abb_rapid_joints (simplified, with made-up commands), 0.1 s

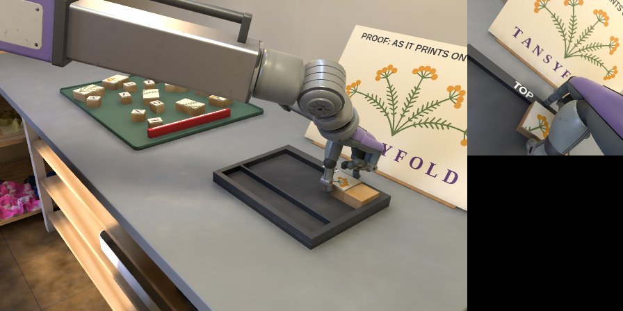R joints 41 78 238 31 -52 -55, 692 -440 35, 0 1 -100, 100 1 0, 37, tips 15 8 122, 16 87 122, 7 33 78, -8 29 71, -17 31 60. Torso joints 710. Base. Camera 99 -868 443, 55 70 -46, 79 -61 2
MoveAbsJ [40.8,77.5,237.7,30.8,-52.5,-54.8], v10, fine, tool0;
g_MoveTo 36.9;
Set_thumb [15.1,8.0,121.8];
Set_index [15.5,86.6,122.5];
Set_middle [7.0,33.1,78.1];
Set_ring [-8.2,29.2,70.9];
Set_little [-17.4,31.1,60.2];
Set_torso [710.4];
Set_base [0.0,0.0,0.0];

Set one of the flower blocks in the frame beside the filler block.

MoveAbsJ [40.8,77.8,236.7,30.6,-52.8,-54.5], v40, fine, tool0;
g_MoveTo 38.5;
Set_thumb [15.1,9.6,121.7];
Set_index [15.0,88.4,122.0];
Set_middle [6.0,35.8,85.7];
Set_ring [-9.0,30.7,77.0];
Set_little [-17.4,32.2,67.8];
Set_base [0.0,-0.1,0.0];
